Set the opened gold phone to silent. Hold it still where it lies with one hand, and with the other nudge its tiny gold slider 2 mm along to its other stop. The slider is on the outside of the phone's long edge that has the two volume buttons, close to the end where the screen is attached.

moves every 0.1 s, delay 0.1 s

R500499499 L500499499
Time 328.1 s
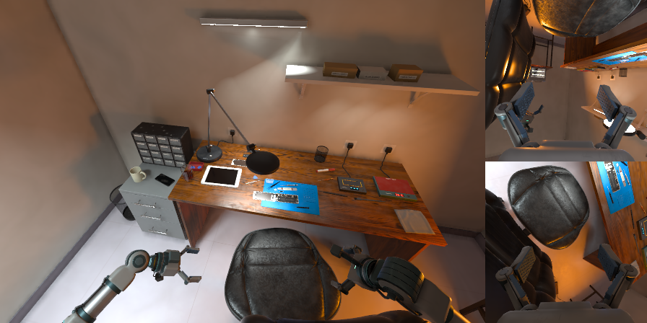C540 R580667319486587548551465579096e643650244 L464702336584551517478503597096e381674255

R504492501500501503500 L503498500502501501500
R510481505501504507500 L507496502504503503500
R517470509501506510500 L511495503506505504500
R522461511500508513500 L514494504508506505500
R524456513500509515500 L516494505509506506500
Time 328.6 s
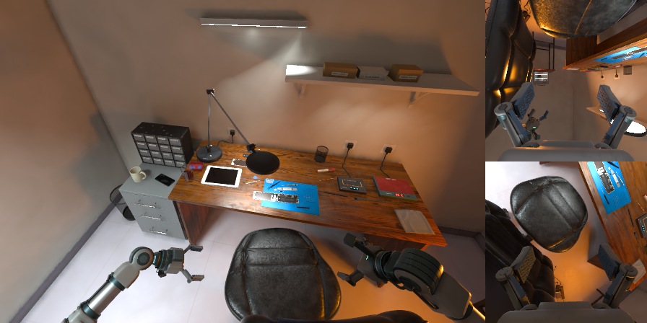C540 R585658322479584549560471575096e645647242 L468701338583553516483496599096e383675258

R523455514500510515500e501494506 L516494505509506507500
R522455514500510515500 L516494505509507507500
R521454514499511514500 L516493505509507507500
R520454515498511513500 L516493505509507506500
R518454515498511513500e499485521 L515494505509506506500
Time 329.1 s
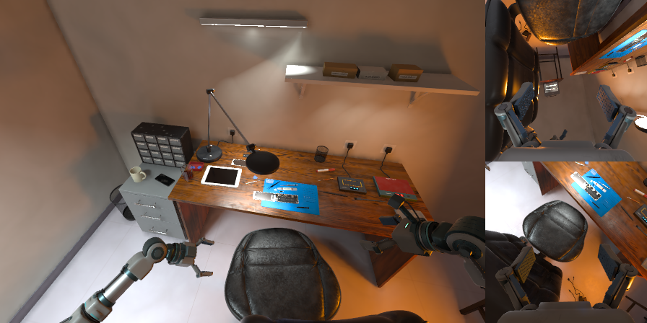C540 R596636329467578553577490563096e646641244 L476699341578560516496479598096e387676267

R516454518497512512500e495491531 L515494505509506506500
R514454521496513511500e491490540 L516494505509507506500
R512456525496515509500e487485546 L515494506509507506500
R508459530495516506500e486477543 L515493506509506506500
R502465535494516503500e483471542 L515493505509507506500
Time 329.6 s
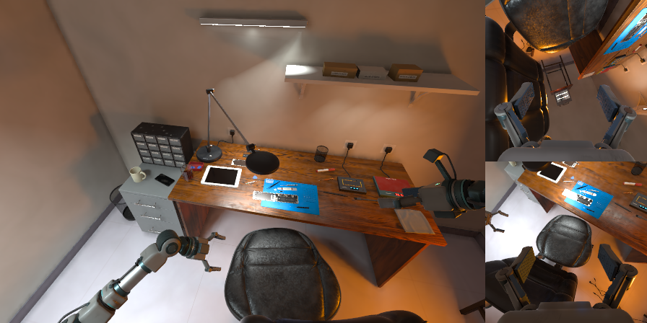C540 R606610342463575556591514540096e642633262 L485696344572567518513462591096e393677275

R498473540494516500500e482465538 L515493505509507507500
R494484543495515496500e482467531 L514494505508506506500e509501512
R493493541497514493500e479476530 L513495504508505505500
R493498534498511493500e479486527 L510495503506505504500
R493502525499507494500e484493519 L507496502504504503500
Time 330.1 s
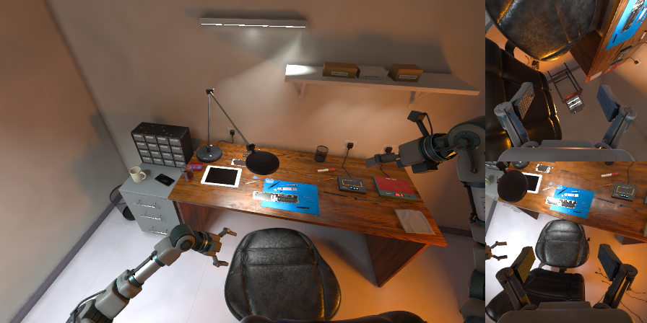C540 R605601364482582554598514513096e632616281 L494694347566572520529451582096e399677283

R495501515500504496500 L504497501503502502500
hold
R499499499
L499498498
hold
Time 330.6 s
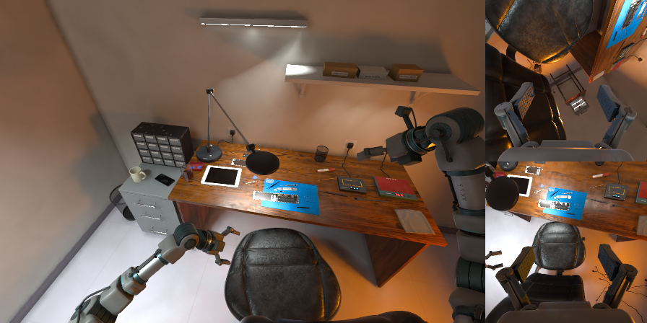C540 R604602370488583554599509508096e627613287 L495693348565573521532449580096e402676286

hold
R498498499
R497497498 L498497498
hold
hold
L499499499
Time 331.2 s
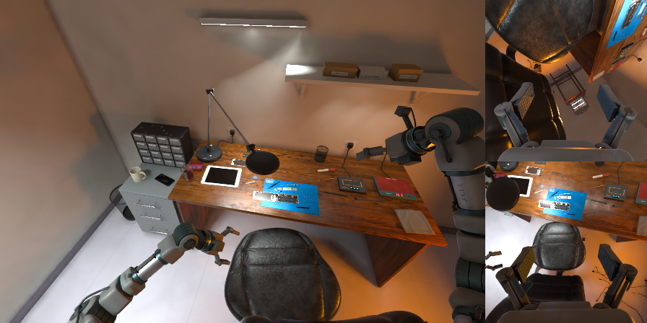C540 R603602370488583555599509508096e627613287 L495692348565573521532449580096e401676286

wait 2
B500506497
B499516492
R496497498 B499528487
B498539483
B498549478
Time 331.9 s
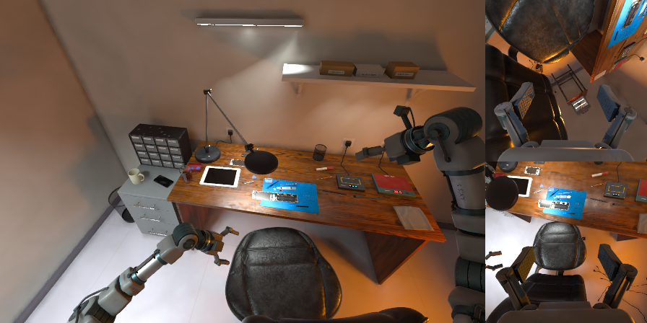C540 R601603370487583555599510508096e622613287 L492692348564574521532449580096e396676285

B498556474
B498561472
B498563471
B498564470
B498563470
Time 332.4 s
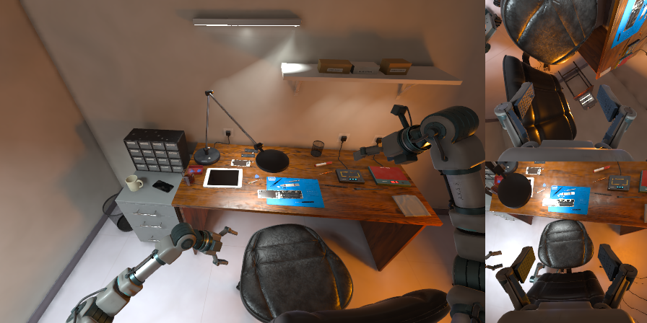C540 R601601370488583555599509508096e625613288 L493693348565573521532449580096e399676285

B498560471
B499554474
B499548478
B498540482
B498530486
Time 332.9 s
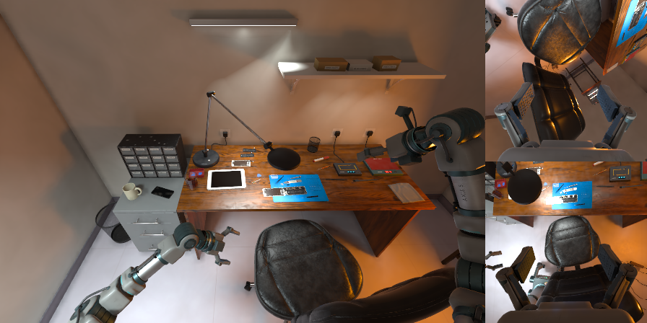C540 R604601370488583555599509508096e629613287 L496692348565573521532448580096e403676286

B499519491
B501508498
B508506511
B519513528
R500501503500500500500 B529523544
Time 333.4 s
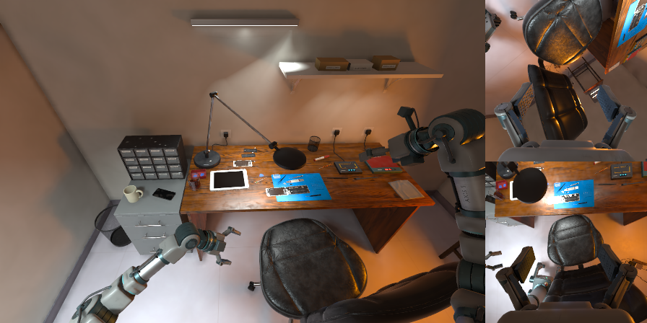C540 R606601370488583555599509508096e630614287 L497692348565573521532448579096e404676288

B536530554
B537531556
R483493500 B533527548
B523518534
B510506515
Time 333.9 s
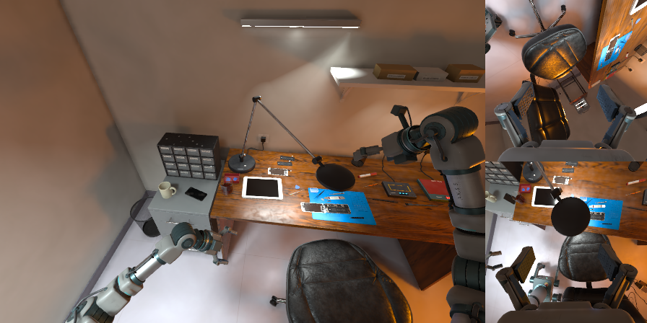C541 R601602370488583554599509508096e625613285 L493693347565573521532449580096e399676282

B506498499
B513495488
B525496480
B536498473
B545499466
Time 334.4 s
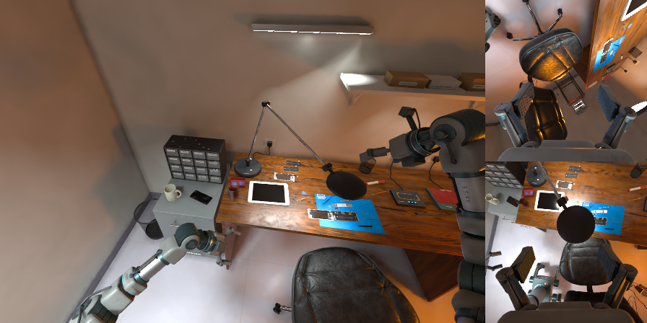C540 R606600370489582556599509507096e632614289 L498692349565573522532448579096e406676292

B553499460
B559499456
B563497453
B565495451
B566494451
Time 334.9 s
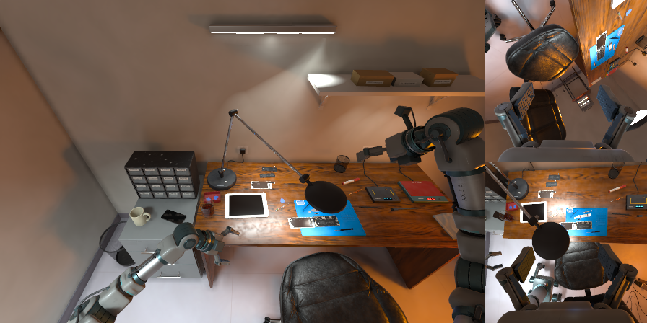C540 R604601370488583555599509508096e629613287 L496692348565573521532448580096e403676286

B565494452
B562495454
B556496458
B550497463
B542498468
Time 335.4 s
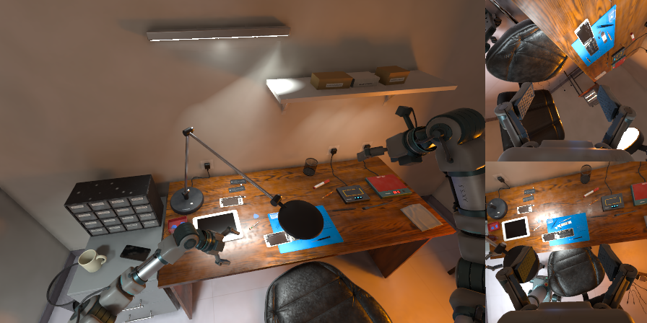C540 R604602369488583555599509508096e629613286 L496693347565573521532449580096e403676289

B533499475
B522499483
B512499491
hold
hold
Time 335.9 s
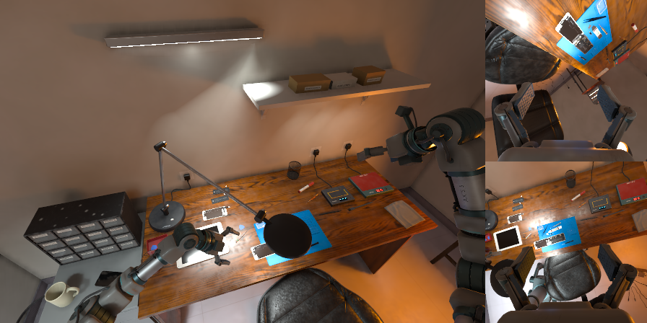C540 R603602369488583555599509508096e627613285 L495693347565573521532449580096e401676284

hold
hold
hold
hold
hold
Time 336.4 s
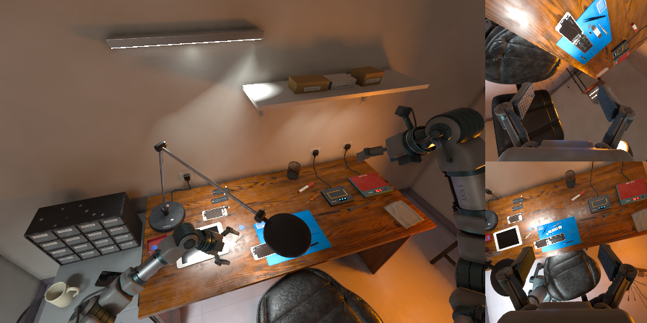C540 R603602370488583555599509508096e627613287 L495693348565573521532449580096e401676285

hold
R499500498 L499500499
R498506499e499506501 L499506499e504512499
R498514500e499514501 L499514499e506523499
R499521500e500520501 L499522499e506529498
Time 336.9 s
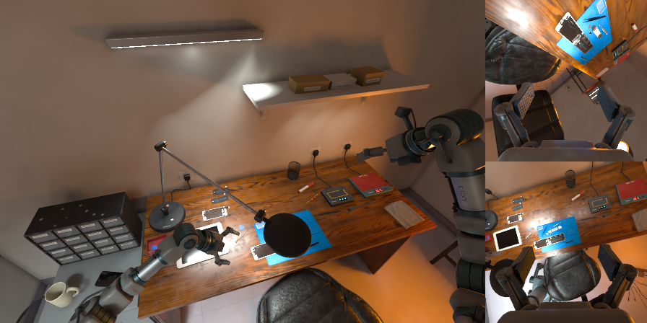C540 R603602370488583555599509508096e628614286 L495693348565573521532449580096e402678285

R499524499e501523500 L499525500e506529497
R499524498e501523500 L500524499e506528498
R499521498e500522502 L499521498e505526499
R498518499e499520503 L499519498e504524500
R498518499e499519503 L499518499e504523501
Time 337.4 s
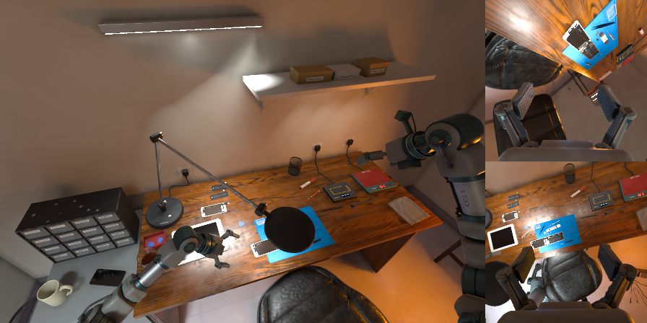C540 R603604368488583555599509508096e629614283 L495695345565573521532449580096e404681281

R499517499e499519503 L499518500e504523501
R499517498e500519503 L499518499e504524501
R499515498e499518503 L499515499e505524502
R499510498e498515505 L499510499e505522504
R498502498 Le505513503
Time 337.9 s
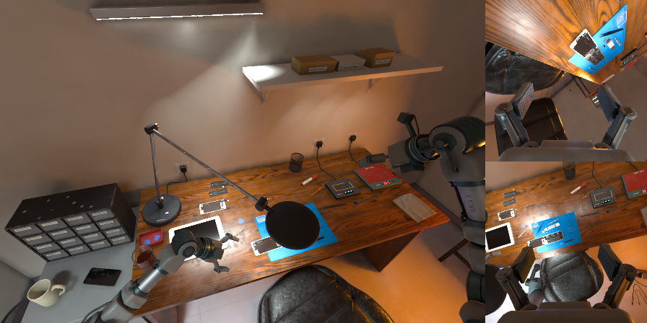C540 R603604364488583555599509508096e629614280 L495694342565573521532449580096e405683278

hold
hold
hold
hold
R496512502498504501486 L508494500502498501460
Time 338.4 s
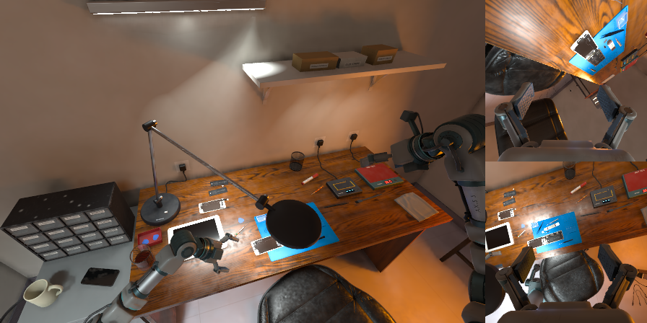C540 R603602363488583555599509508096e629613280 L495692341565573521532449580096e406683277

R493525504497508501500 L518488501505496502460
R491536506495512501500 L526485501507494504460
R490543507494515502500 L530484501509492506460
R488546508494515502500 L532485500510493506460
R487546508494515502500 L533488500510494507460
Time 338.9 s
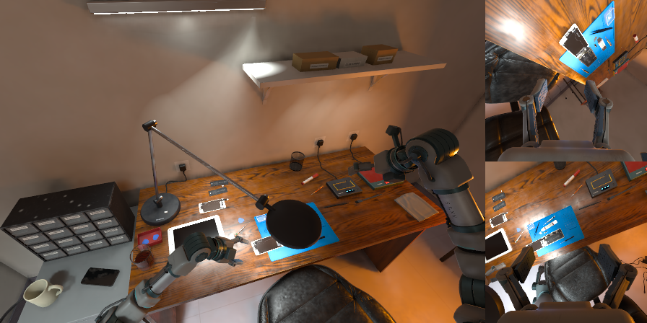C540 R600617366495586550599511489096e628619281 L505687342558574534528443577050e415684282

R487546508494516501500 L533494499510496508470
R488546508494516501500 L532501499510498508500
R487545508494515500500 L529509500509501508500
R487545508494515500500 L525517501507505509500e520497508
R487545508495516500500 L521521503505509508500e512496507
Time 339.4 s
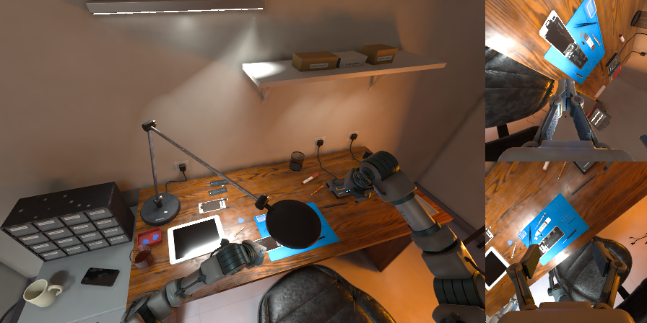C540 R593643371507592540591510460082e623628286 L523686342545574550533434567000e433685289

R487545508495516500500 L517524505503511506500e507497505
R487545507496516499500 L513524506502513504500
R487544507496516498500 L510522506501514503500
R487544508496515498500 L509520508500513502500
R487544508497515498500 L509519509499513502500
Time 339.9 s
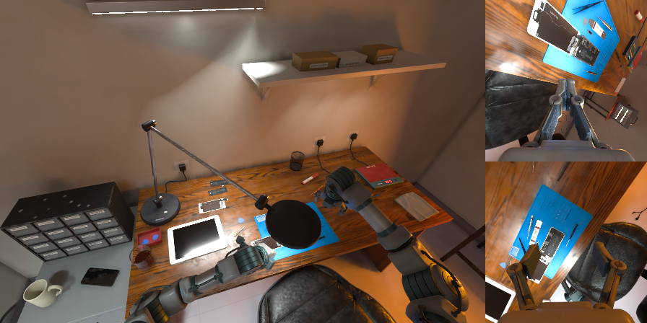C540 R587669376518595527574504433082e613637293 L533699345546576546554435554000e437683292

R488544507498516497500 L508517509499514501500
R488545507499516497500 L508516510499514501500
R487545508500515496500 L507515511499513501500
R487543507501514496500 L507513511500513500500
R488540506503513496500 L507511510500512499500
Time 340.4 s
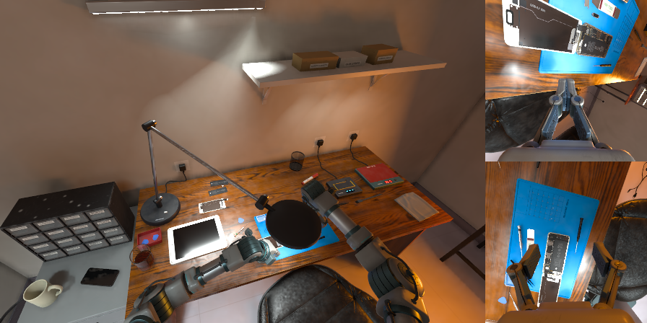C540 R581692380528594516554498416082e599647299 L538709350552579533567438541000e440680295

R489535506504511495500 L506508509499510499500
R492526504504508496500 L504506507499508500500
R494518502503505498500 L503503505500506500500
R497508501502503499500
L500499499500501500500
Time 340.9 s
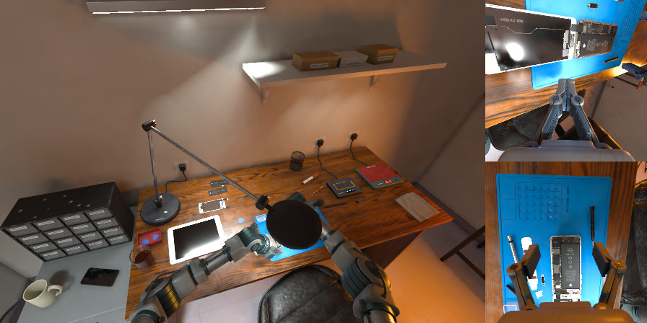C540 R576712383539591513535499406082e585653302 L542715356557579522574439528000e445676298

hold
hold
hold
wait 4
R500511497 L508501503e511494504
R502524497501499499493 L517503508
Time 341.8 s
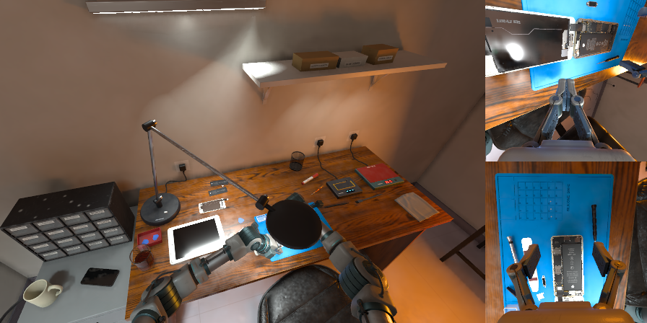C540 R576714384539591514533500406082e585653302 L542715356558579520574439527000e445676298

R502523498 L520503510
R502514499500500500491 L519504509
R501507499500500500500 L514507507
R501503499501500500486 L509509505
R499500499 L505508504
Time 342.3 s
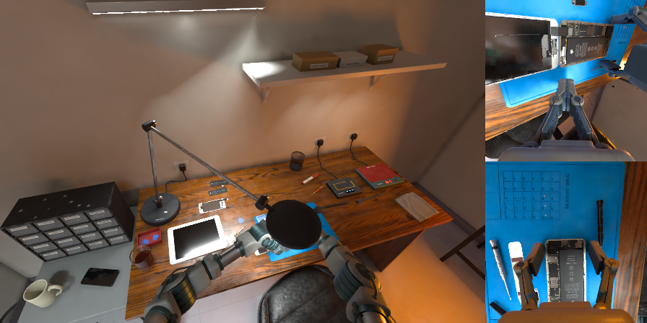C540 R577724383540591514534500406071e581657301 L552718361558579520574439527000e457673300

L502505503
hold
L499499500
hold
hold
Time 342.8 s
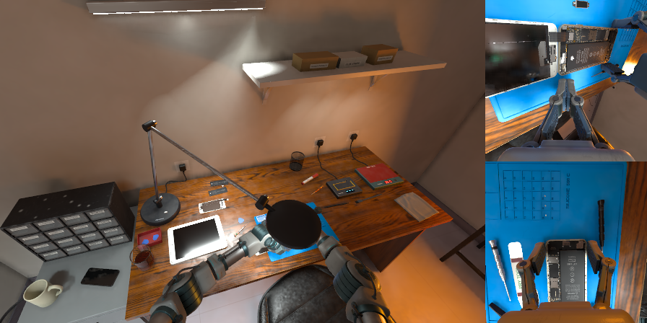C540 R577725384540591515534500406066e581657302 L554722363558579520574439527000e461673300

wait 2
L498499501500501500500
L498499504
L499499504
L500498502
L501498502
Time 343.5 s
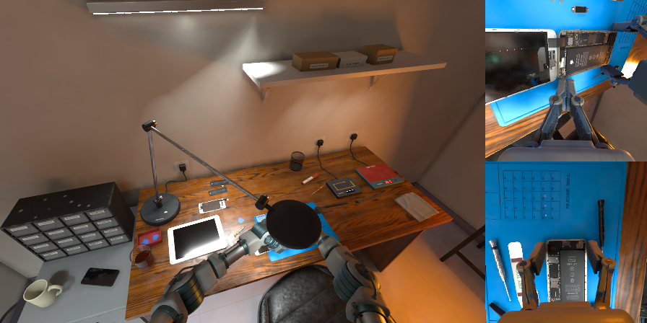C540 R577725384540591514534500406066e581657302 L554722365558579520575439526000e462672301

L502498502
L503498502
L503498501
L503498501
L502497500
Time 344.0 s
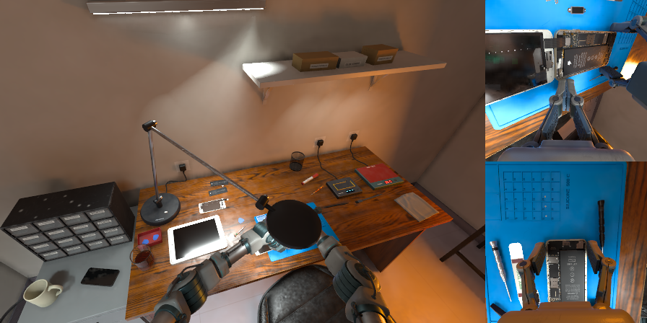C540 R577725384540591515533501406066e581657302 L555722365558579519575439526000e464671301

L501497497
L499495492501501499500
R499499497500500500500 L490490487
L478486484
L468482483
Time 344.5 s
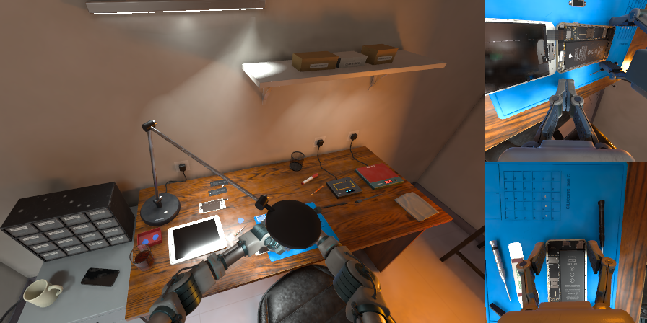C540 R577725384540591515534500406066e581657302 L554721363558579520575439525000e460672300

L465481484e458505500
L476488489e474501501
L491495496
hold
hold
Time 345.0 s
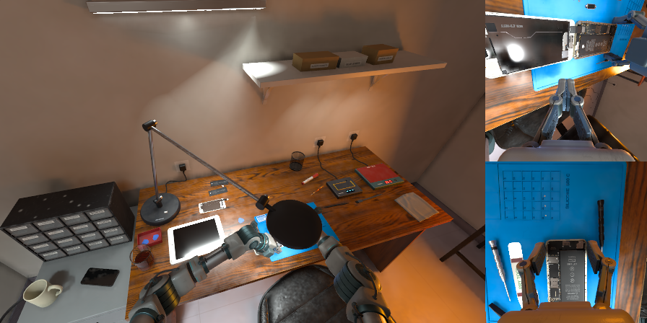C540 R577724384540591514534500406066e582657302 L542714357558579520575438525000e444675299

hold
hold
R499499498500500500514 L496493498500500500540
R499498498500500500516 L492488496500500500540
R498493498 L488484495500500500540
R497485497500500500507 L486481495500500500540
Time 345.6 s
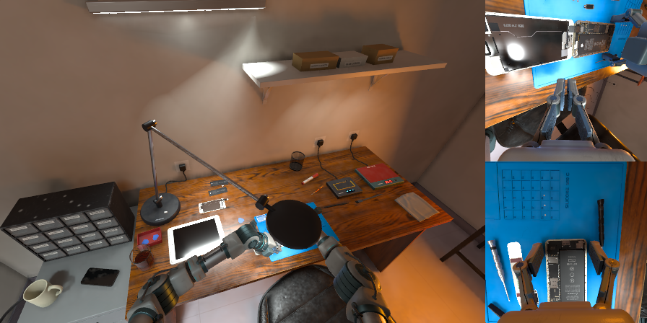C540 R577725383540591514534500406080e581657301 L540712356558579520575438525010e442675299

R495474496 L486479495500500500540
R494466493500500500509 L485480494500500500540
R493462491 L487481494500500500529
R494462489 L488484495
R495463487 L491487497
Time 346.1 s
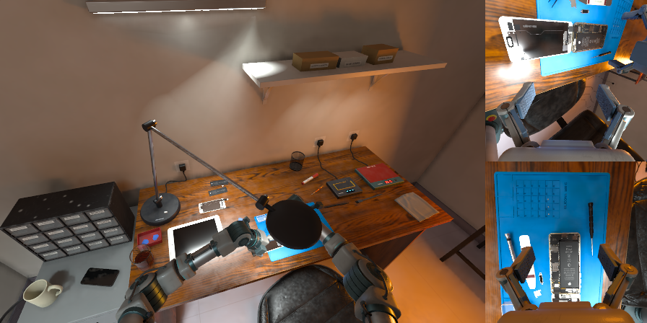C540 R575713382540591515534500406096e588653301 L533703354558579520575438525093e434673300

R495466487 L494490497
R497478492 L496494498
hold
R499498499
hold
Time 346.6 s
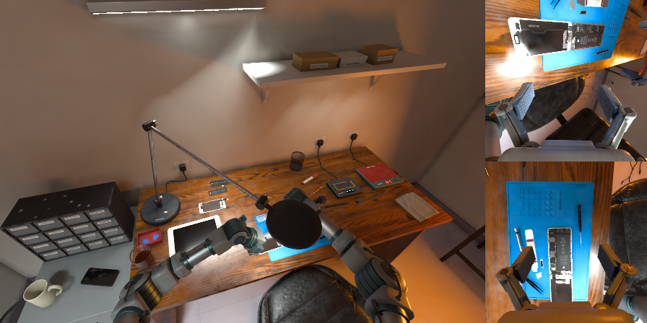C540 R573698377540591515534500406096e594650301 L530698353558579520575439525096e431672300

hold
hold
L500498498
hold
hold
hold
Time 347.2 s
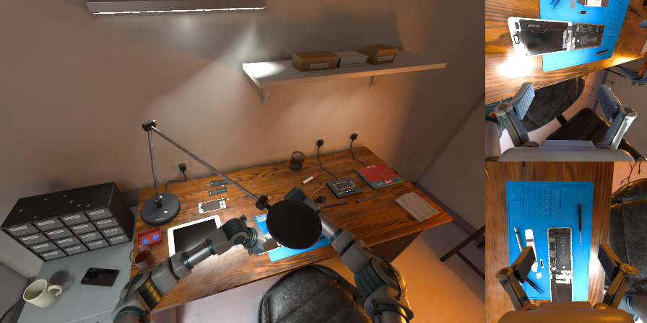C540 R573698377540591514534500406096e594650301 L530698353558579520575439525096e431672300

hold
hold
hold
hold
hold
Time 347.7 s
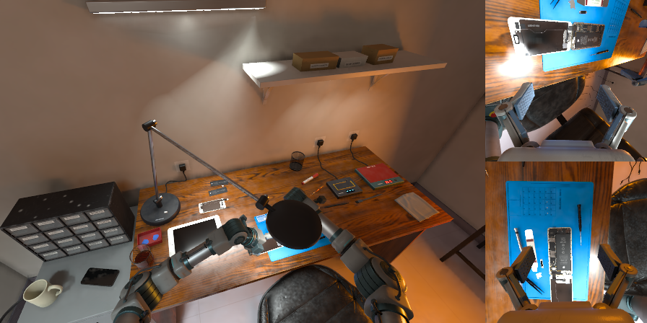C540 R573698377540591514534500406096e593650301 L530698352558579520575439525096e431672300

hold
hold
hold
hold
hold
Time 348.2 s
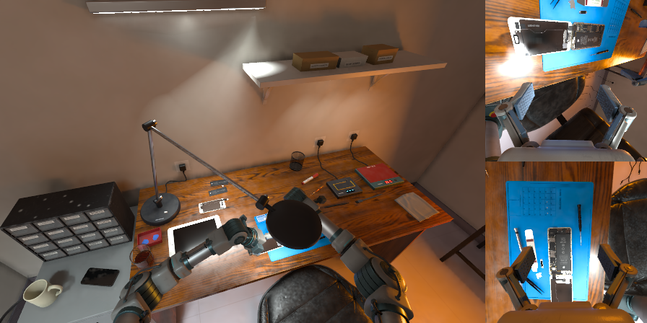C540 R573698377540591514534500406096e593650301 L530698352558579520575439525096e431672300

done
